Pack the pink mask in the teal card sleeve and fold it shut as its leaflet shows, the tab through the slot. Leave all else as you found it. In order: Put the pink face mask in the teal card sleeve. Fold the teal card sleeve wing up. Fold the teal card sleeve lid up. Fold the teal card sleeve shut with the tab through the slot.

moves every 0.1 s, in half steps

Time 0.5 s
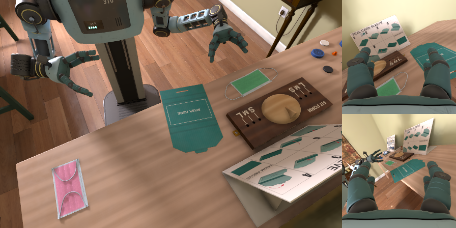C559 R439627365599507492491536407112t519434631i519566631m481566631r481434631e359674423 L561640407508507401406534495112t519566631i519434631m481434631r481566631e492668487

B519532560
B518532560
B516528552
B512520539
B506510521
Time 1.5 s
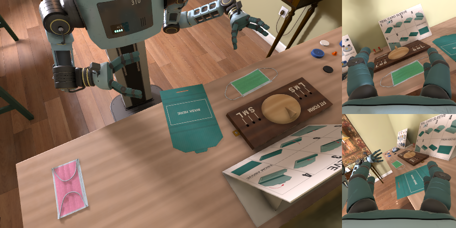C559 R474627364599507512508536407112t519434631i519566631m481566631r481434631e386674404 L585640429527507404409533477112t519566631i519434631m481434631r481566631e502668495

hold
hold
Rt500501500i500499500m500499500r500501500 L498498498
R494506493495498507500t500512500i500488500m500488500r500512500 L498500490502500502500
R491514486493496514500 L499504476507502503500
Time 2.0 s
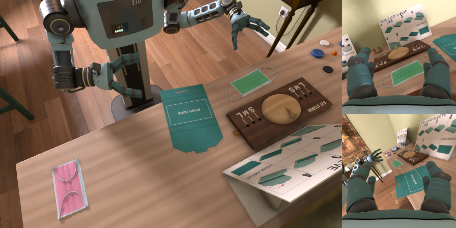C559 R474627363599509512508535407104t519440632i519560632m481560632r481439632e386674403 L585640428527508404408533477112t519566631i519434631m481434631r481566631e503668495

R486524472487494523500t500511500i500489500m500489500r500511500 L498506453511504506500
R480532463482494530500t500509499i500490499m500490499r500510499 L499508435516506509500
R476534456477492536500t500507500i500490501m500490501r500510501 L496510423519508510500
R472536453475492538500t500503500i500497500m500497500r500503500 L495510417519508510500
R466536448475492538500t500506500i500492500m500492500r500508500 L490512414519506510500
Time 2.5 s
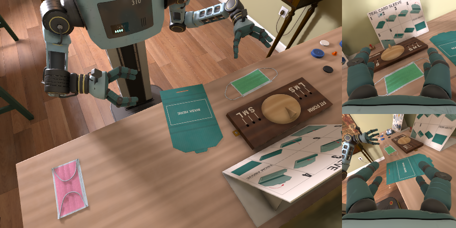C559 R469635355593533514507523403080t519452631i519548632m481548632r481452632e381669391 L585643413521520404406529485112t519566631i519434631m481434631r481566631e512668497

R462536445477492538500t500516500i500478499m500478499r500522499 L488510413518506508500
R459536443477492538500t500504500i500496500m500496500r500505500 L482510414516506509500
R457536442477492538500t500496499i500505499m500505499r500495499 L476510417516506509500
R452534439476492540500t500491499 L470510418516504509500
R448532435476490540500t500494500 L463510422514504507500
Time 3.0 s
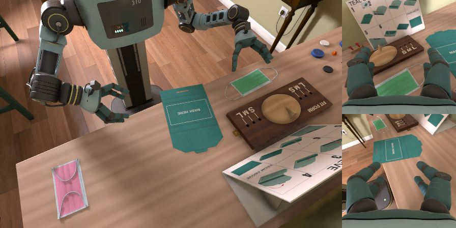C559 R461643343580559512508509401075t519454631i519545631m481545631r481455631e375660378 L580646395516533407403524492112t519566631i519434631m481434631r481566631e526667495

R445532434476490540500 L459510423514504507500
R443530432475492538500 L456510426514506507500
R440528431475492538500e486458464 L452512428514506507500
R438526427475492538500e484456464 L449514431514506507500
R437524423475492538500e474442465 L442514437512504508500
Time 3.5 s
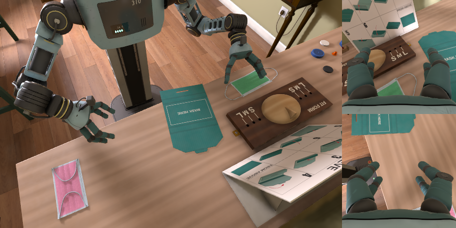C559 R448650328560580505515495401078t519452631i519547631m481547631r481453631e371651370 L571649380511543410402520498112t519566631i519434631m481434631r481566631e536667488

R434522422476492540500e470436465 L436514440512504508500
R432520420476492540500 L433512445512506508500
R430516419475492538500 L432514447514506507500
R429514417475492538500 L428514452514506507500
R429510417475492538500 L427516456514506507500
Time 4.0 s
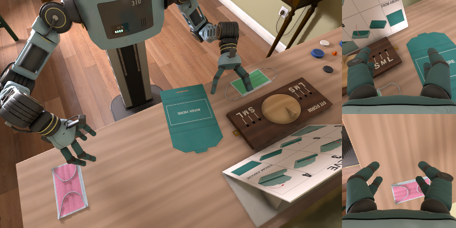C559 R434654310537593493524484404078t519452631i519547631m481547631r481453631e367640363 L557652368506551414401515502112t519566631i519434631m481434631r481566631e541668478

R429506415476492540500 L423516463514506507500
R429502415475492538500 L420518468514506507500
R431502414475492538500 L419520474514506507500
R434504418479492535500 L417520477514506509500
R449520435488492531500 L418520480514506509500
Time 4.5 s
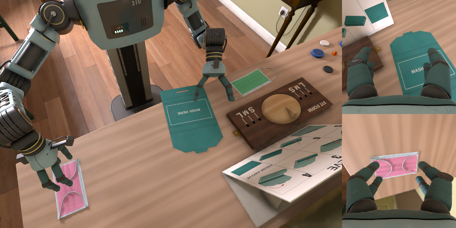C559 R419656292512597480535477409078t519452631i519547631m481547631r481453631e369633359 L540656361500560420401509507112t519566631i519434631m481434631r481566631e541669468

R466538454497494523500 L417522485516506509500
R482558475507498515500 L418524489517508511500
R496568489514500509500 L423522492517508511500
R502566498516500507500 L435518493514506509500
R502552500513500505500 L452514496511504506500
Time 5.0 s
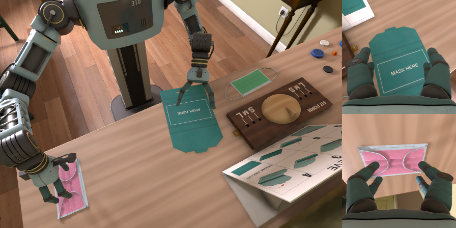C559 R415668287503599487539487409078t519452631i519547631m481547631r481453631e373634356 L524661359492568427401501512112t519566631i519434631m481434631r481566631e538671459

R502532502509500502500 L471508500
L486502503502502502500
hold
hold
hold
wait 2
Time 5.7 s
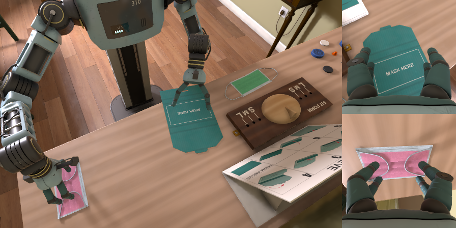C559 R415671287502599490539490408078t519452631i519547631m481547631r481453631e375635356 L521662359491570429401500513112t519566631i519434631m481434631r481566631e537671457

hold
R499496504
hold
L503500504
R501498504
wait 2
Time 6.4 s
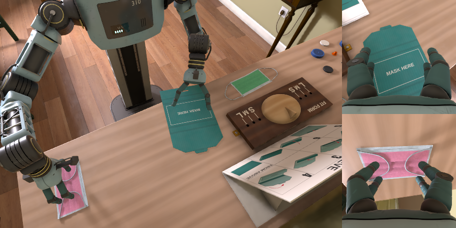C559 R415671287502599490539490408078t519452631i519547631m481547631r481453631e375635356 L522662359491569429401500513112t519566631i519434631m481434631r481566631e537671457

hold
R500504502504498501500 L500514498
R500510502511498502500 L500532492
R503520504515498503500 L503552487
R503526504515498505500 L503562485500498500500
R503530504511498504500 L502556489
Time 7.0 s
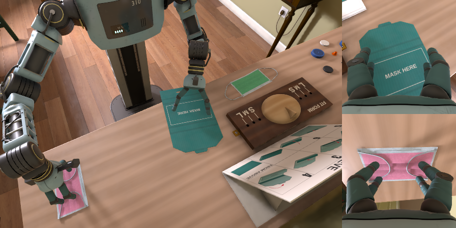C559 R415674287501600497540497408078t519452631i519547631m481547631r481453631e378635354 L522669357491570429401500513112t519566631i519434631m481434631r481566631e535672460

R501528504 L501546496
R501522504 L500532500
R501516504 L500522502
R500508502500500500500 L500512502
R500504502
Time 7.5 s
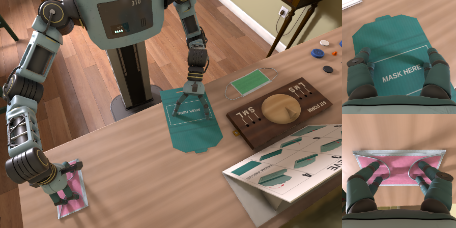C559 R415678288500600500540500408078t519452631i519547631m481547631r481453631e380636354 L522675356491569428401500512112t519566631i519434631m481434631r481566631e534673463

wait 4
Rm500500501r500499501
Ri500500501
hold
hold
Rr500499500
R500502500t500503500i500498500m500498500r500501500 L498508500r500499500
Rt500508500i500489500m500489500r500511500 L487506495500494500500
Rt500517499i500474498m500475498r500525498 L471506488500490500500r500499501
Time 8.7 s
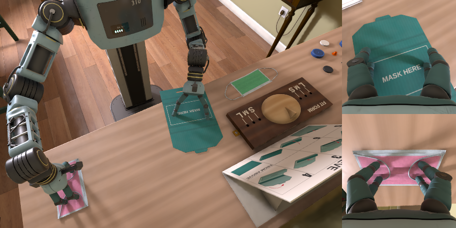C559 R416678288500600500540500409075t519455631i519546631m481546631r481454631e380636354 L522675356492569428401500512112t519566631i519434631m481433631r481566631e533673462

Rt500527496i500458491m500459491r500542491 L453506479500484500500
Rt500527494i500461489m500462489r500539489 L439506472500478500500m500502501
Rt500522495i500473491m500474491r500527491 L432506469500476500500m500504502
Rt500512498i500490497m500490497r500510497 L430506470500476500500r500497501
Rt500500502i500504503m500503503r500498503 L442506476500480500500m500506502r500496501
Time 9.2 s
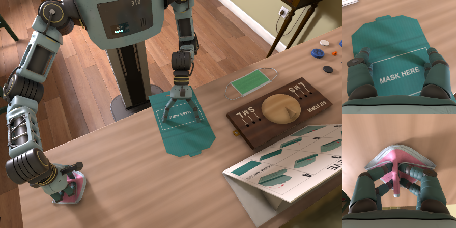C559 R415679287500600500540500408001t519487626i519504623m481508624r481492625e380636354 L510675350501569428400499498112t519566631i519434631m481430630r481569630e523675455

Rt500493504i500513506m500509505r500491505 L455506481500484498500m500507503r500495502
Rt500478504i500529507m500526506r500474506 L473500489m500508503
Rt500490503i500516505m500515504r500485504 L487492495t500495500i500505500m500511502r500491501
Rt500483502i500518503m500518502r500482502 L498478498500500500500t500488500i500512500m500515501r500486501
Rt500492501i500507501m500508501r500491501 L501462504500504500500t500488500i500512500m500512500r500488500e508494480
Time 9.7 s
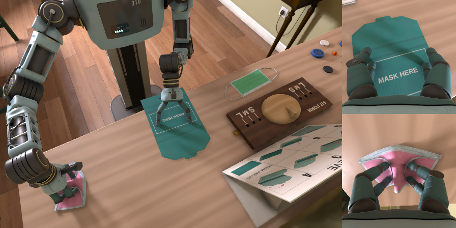C559 R416678287500600500540500408036t519473631i519526631m481526631r481474630e380636354 L505674348507570428400500491107t519561631i519438631m481440632r481561632e517675451

Rt500491501i500508501m500508501r500490501 L504454509500514500500t500489499i500511499m500510499r500490499
Rt500498500i500501500m500501500r500498500 L508454517500524500500t500489499i500511499m500510499r500490499
Rt500507499i500491499m500491499r500510499 L511460524500532500500t500488500i500511500m500510500r500489500
Rt500516497i500479495m500478495r500523495 L512462530500538500500t500487500i500513500m500511500r500488500
Rt500524493i500467487m500466487r500536487 L513466534500542500500t500488500i500513500m500512500r500488500
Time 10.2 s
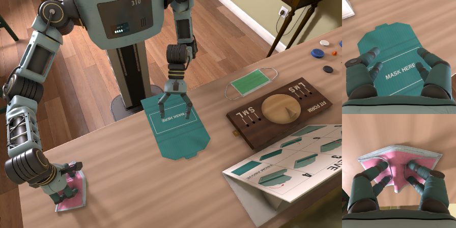C559 R415678287500600500540500408033t519473630i519523630m481525630r481475630e380636354 L506666351495570428400500507071t519543631i519455631m481455631r481545631e522674449

Rt500527490i500463481m500463482r500538481 L514466538500544500500t500495500i500511500m500511500r500489500
Rt500518494i500476489m500476489r500524489 L515470542500544500500t500496500i500505500m500504500r500495500
R501498504t500508498i500490497m500487496r500513496 L516472546500544500500t500499500i500501500r500499500
Rt500505500i500495500m500492499r500508499 L517474550502544500500t500494499i500507499m500506499r500494499
Rt500499502i500506504m500502503r500498503 L517478552502544500500t500498500i500502500m500503500r500498500
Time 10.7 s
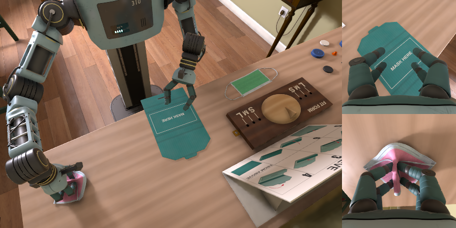C559 R415678287500600500540500408000t519488627i519504625m481508627r481492627e380636354 L508660359473570434408500538054t519535631i519465631m481464631r481536631e531673452

Rt500493503i500514506m500510504r500489504 L520480555502544500500t500495500i500509499m500509499r500491499
Rt500495503m500510504r500490504 L520484557500544500500t500501500i500499500m500499500r500500501
Rt500495503i500512504m500509503r500490503 L523488561500544500500t500502500m500499500r500501500
Rt500500502i500504502m500503502r500497502 L526492564500544500500e548482533
Rt500504499i500491498m500492498r500508498 L528494566502544500500e564470544
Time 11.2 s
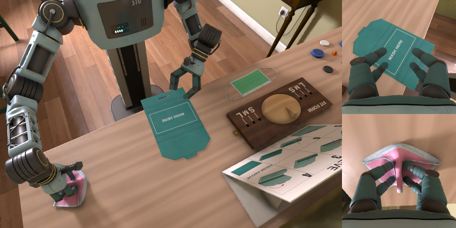C559 R416678288500600500540500408018t519484631i519517631m481517631r481483631e380636354 L512656372454570445424501565050t519534631i519467631m481467631r481533631e538670457

Rt500513495i500477491m500478491r500521491 L531496569502544500500m500499500e570464549
Rt500522489i500466481m500466481r500533481 L533498571502542502500e569458555
Rt500522488i500467478m500467478r500532479 L533498571502542502500e560460553
Rt500521488i500470479m500469478r500531479 L532500563502536502500e551460548
Rm500469478 L525500550502530500500e543462540
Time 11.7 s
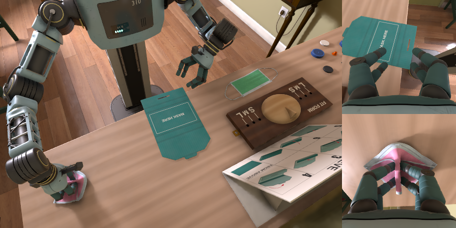C559 R416678288500600500540500408000t519490629i519506628m481508628r481493628e380636354 L518656386440570462447501585052t519534631i519467631m481466631r481534631e551663468

L517502531e531472528
L508500517500510500500e519482514
L504500507e509492504
hold
Ri500470478m500468477r500531478
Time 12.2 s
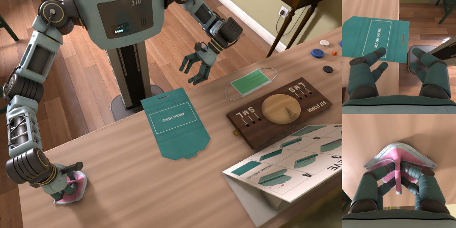C559 R416678288500600500540500408000t519490629i519506628m481508628r481493628e380636354 L520656390437571467454500589052t519534631i519467631m481466631r481534631e555659472

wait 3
R498492502
R498482502
R500470502
R500458502
R500446502
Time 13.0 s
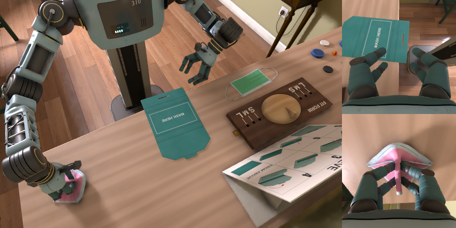C559 R416674288500600500540500408000t519490629i519506628m481508628r481493628e380635354 L520656390437571467454500589052t519534631i519467631m481466631r481534631e555659472

R500438502
R500430502
R500430502e499462486
R498446502e498466488
R498470502e496476493
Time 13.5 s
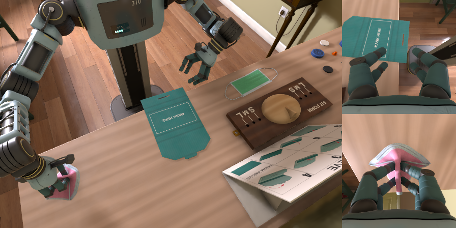C559 R416661288500600500540500409000t519490629i519506628m481508628r481493628e379629351 L520656390437571467454500589052t519534631i519467631m481466631r481534631e555659472

hold
hold
hold
hold
R511498512500506500500e500500500
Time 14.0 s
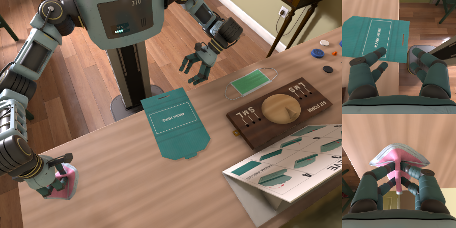C559 R416660288500600500540500408000t519490629i519506628m481508628r481493628e379628351 L520656390437571467454500589052t519534631i519467631m481466631r481534631e555659472

R525496521500514500500e498494498
R545494538500526500500e494490499
R561492548500536500500e494486499
R571492557500540500500e497484496
R574492560502542498500e501482494
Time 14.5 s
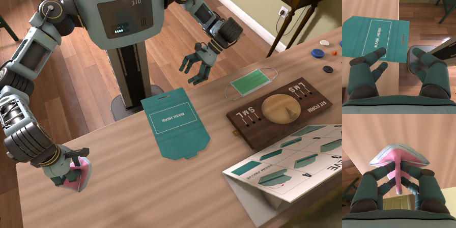C559 R426659296499600499520500402000t518490629i519506628m481508628r481493628e378626351 L520656390437571467454500589052t519534631i519467631m481466631r481534631e555659472

R576494560502544498500e505480493
R576492560502544498500e512484491
R576492562502544500500e518486490
R576492562500544500500e524490489
R576492562500544500500e530492488
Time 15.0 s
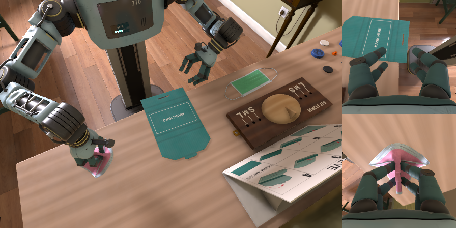C559 R442658308500600500489500401000t518490629i519506628m481507628r481493628e380623349 L520656390437571467454500589052t519534631i519467631m481466631r481534631e555659472

R576492560500544498500e530490488
R576492560502544498500e536488486
R574492560502544498500e538484486
R574496562502544500500e542488487
R574498562500544500500e549494488
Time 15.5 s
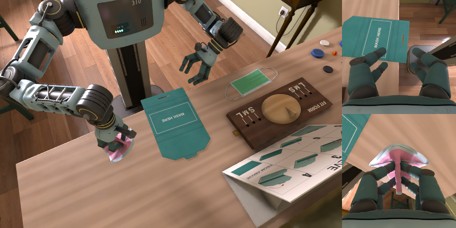C559 R458657320500600500459500409000t518490629i519506628m481508628r481493628e388620346 L520656390437571467454500589052t519534631i519467631m481466631r481534631e555659472

R577502564500544500500e550488487
R577506565500544500500e551488489
R577508565500544498500
R578508567500544498500
R578510567500544498500
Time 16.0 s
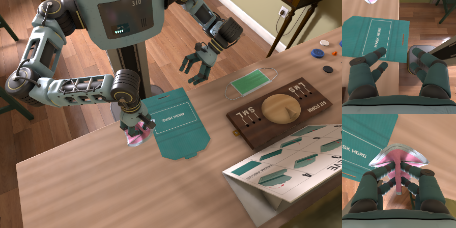C559 R475658333500600499432499426000t518490629i519506628m481507628r481493628e399619344 L520656390437571467454500589052t519534631i519467631m481466631r481534631e555659472

R576510568500544500500
R575510566500544500500
R575510566500542498500
R575510566500542498500
R575512564500540498500
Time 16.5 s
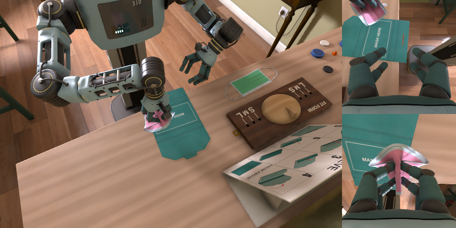C559 R491661347500600500413499450000t518490629i519506628m481507628r481493628e414621346 L521656390437571467454500589052t519534631i519467631m481466631r481534631e555659472

R571520557500534498500
R565530546502524498500
R554540534
R544546523500506500500e541512518
R528546517e525510513
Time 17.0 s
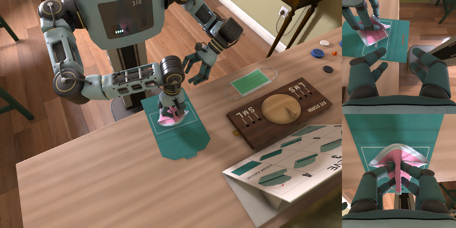C559 R503668355499600500407499463000t518490629i519506628m481507628r481493628e427624350 L521656390437571467454500589052t519534631i519467631m481466631r481534631e555659472

R516542509
R505540505500500498500
R500538502
R498532500
R498524500
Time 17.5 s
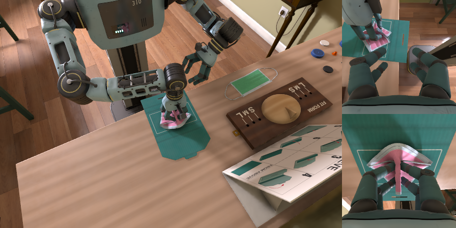C559 R505676355500600500407500463000t518490629i519506628m481508628r481493628e429627351 L521656390437571467454500589052t519534631i519467631m481466631r481534631e555659472

hold
R496506501
R496502501
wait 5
R496500501
R496500499
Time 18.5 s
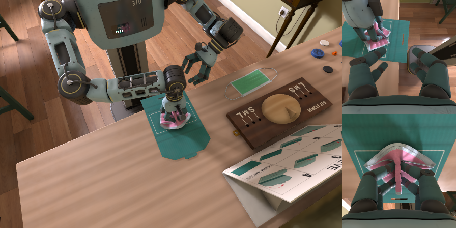C559 R505678355500600500407500463000t518490629i519506628m481507628r481493628e428628351 L521656390437570467454500589052t519534631i519467631m481466631r481534631e555659472

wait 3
Rt500519489i500472481m500471480r500529481
R498498500t500516492i500476485m500475484r500525485
Rt500511495i500483491m500482490r500518491
R498496502t500501500i500499499m500497499r500503499
Rt500494502i500510503m500508502r500491503
Rt501492503i500512504m500510503r500489503
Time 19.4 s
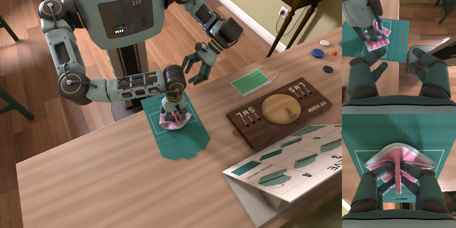C559 R505677355500600500407500463006t518487630i519509629m481511629r481490629e428628351 L521656390437570467454500589052t519534631i519467631m481466631r481534631e555659472

R496498501t501492503i500513504m500511503r500488503
Rt500496501i500507501m500506501r500494501
Rt500499500i500502500m500502500r500498500
Rt500498500i500502500m500502500r500498500
Rt500498500i500502500m500502500
R498498500t500495500i500505500m500505500r500495500
R498494500r500496500
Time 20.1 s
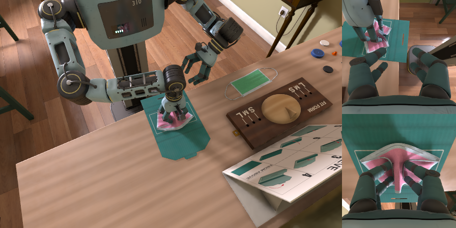C559 R504677355500600500407500463024t519480632i519520631m481520631r481480631e428628351 L521656390437570467454500589052t519534631i519467631m481466631r481534631e555659472

R498490500t500496500i500505500m500505500r500495500
R498482500t500496500i500504500m500504500r500496500
R498476502t500495500i500505500m500505500r500495500
R498464502t500495500i500505500m500505500r500495500
R498454502t500496500i500505500m500505500r500495500
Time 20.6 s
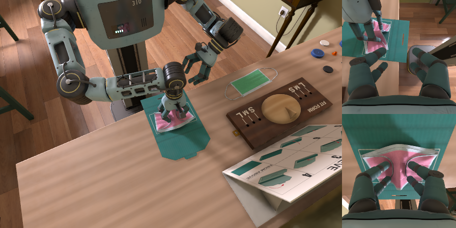C559 R504673355500600500407500463038t519473632i519527631m481527631r481473631e428627351 L521656390437570467454500589052t519534631i519467631m481466631r481534631e555659472

R498442500t500496500i500505500m500505500r500496500
R496438501m500503500
R496454501i500502500r500498500
hold
R498490500
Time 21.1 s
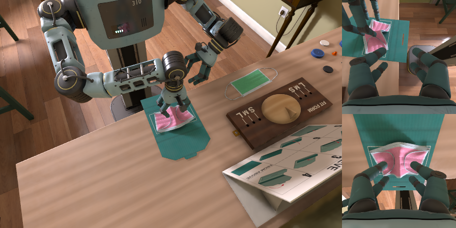C559 R504664355500600500407500463046t519469632i519531631m481531631r481469631e429623350 L521656390437570467454500589052t519534631i519467631m481466631r481534631e555659472

hold
hold
hold
R488500511493496497500t500489500i500511500m500512500r500489500
R480502521484492493500t500482500i500518500m500519500r500482500
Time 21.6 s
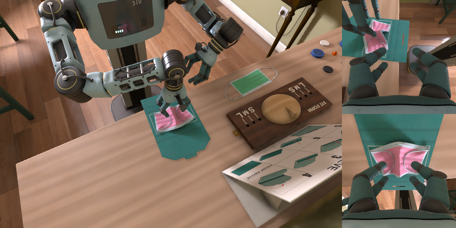C559 R504663356501600498408500462054t519464632i519535631m481535631r481465631e429623350 L521656390437570467454500589052t519534631i519467631m481466631r481534631e555659472

R480506521478492490500m500517500
R485508515471496488500e480534502
R492512510468498486500e489560515
R495516507468500486500e492574522
R495518505468500486500e493568524
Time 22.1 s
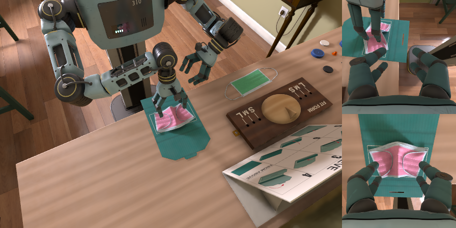C559 R502666358510597478409500459081t519451632i519548631m481549631r481452631e425630351 L521656390437570467454500589052t519534631i519467631m481466631r481534631e555659472

R495520505471502488500e491562524
R495524505475502489500e490552522
R497526505479500490500e490542519
R497528505
R496530503
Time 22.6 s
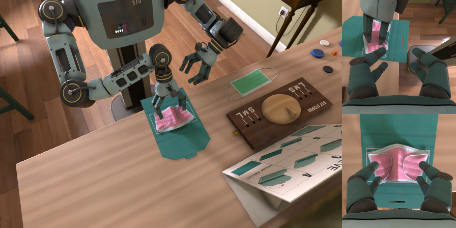C559 R502671358516592463409500459081t519451632i519549631m481549631r481451631e423641355 L521656390437570467454500589052t519534631i519467631m481466631r481534631e555659472

R496530503
R498526500
R498522500
R498516500t500497500i500504500m500503500r500496500
hold
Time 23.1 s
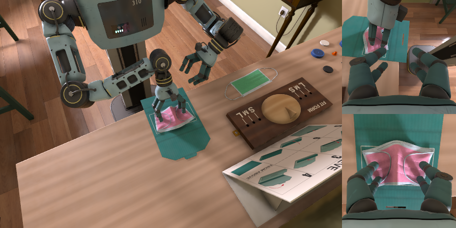C559 R502676358516591463409500459084t519450632i519550631m481550631r481450631e422643356 L521656390437570467454500589052t519534631i519467631m481466631r481534631e555659472

hold
Rm500502500
Rt500496500i500503500m500505500r500495500
Rm500506499r500494499
Rm500506499
Rr500496499
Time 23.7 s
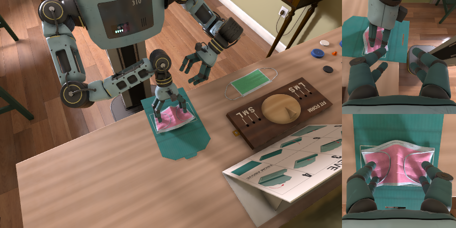C559 R502676358516591463409500459093t519445632i519554631m481556631r481444631e422643356 L521656390437570467454500589052t519534631i519467631m481466631r481534631e555659472

Rt500497500i500504500m500504500r500494500
Rt500497499m500502500
Rt500495499i500506499m500504500r500495500
Rr500498500
Rt500497500i500503500
Rr500501500
